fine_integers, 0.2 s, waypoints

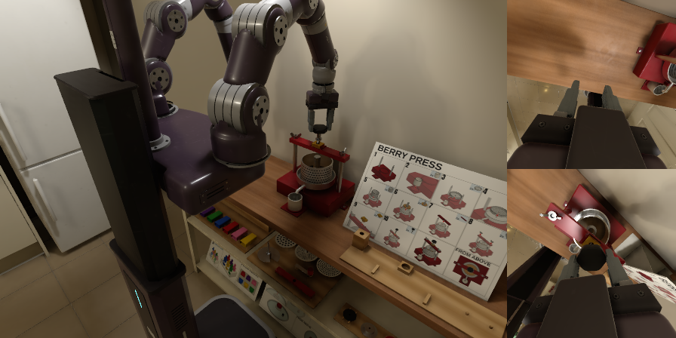R 499 -98 1088, 0 0 -100, 77 -64 0, 52. L 418 209 1033, 1 0 -100, 6 -100 0, 45. Base. Camera -337 -653 1539, 58 62 -53, 71 -70 -4
49879,-9750,108791,-28407,-13353,-79,5176,41755,20928,103322,-31384,-894,-178,4500,0,0,0

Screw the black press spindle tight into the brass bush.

49920,-9783,108804,-28392,-13346,-126,6676,41760,20926,103322,-31373,-893,-181,4500,19,8,-4
